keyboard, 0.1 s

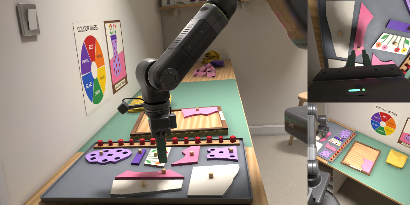R -13 356 886, 1 100 0, -10 0 99, 21. Base. Camera 420, -2 23 97, 99 10 0

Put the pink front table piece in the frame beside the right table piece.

> f3
